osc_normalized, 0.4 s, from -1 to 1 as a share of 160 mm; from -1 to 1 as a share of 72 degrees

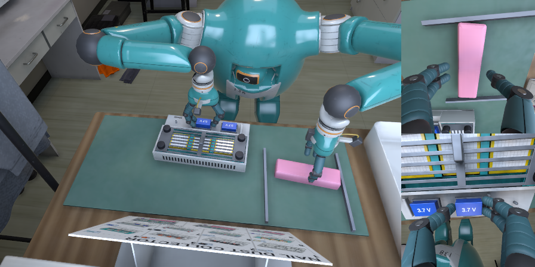R 353 -158 853, 0 0 -100, -7 -100 0, 47, tips 0 -31 145, 12 33 146, -12 32 146. L 497 155 865, 0 0 -100, 99 -13 0, 68, tips 0 43 145, 12 -42 147, -12 -42 147. Base. Camera 966 -76 1519, -64 -10 -76, -11 99 -3

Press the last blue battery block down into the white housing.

[0.002, -0.003, 0.051, 0.000, 0.000, 0.000, 0.13, 0.000, -0.012, 0.000, 0.000, 0.007, 0.000, 0.000, 0.014, -0.001, 0.000, 0.000, 0.000, 0.000, 0.000, 0.000, -0.09, 0.000, 0.000, 0.000, 0.000, 0.000, 0.000, 0.000, 0.000, 0.000, 0.000, 0.000, 0.000]
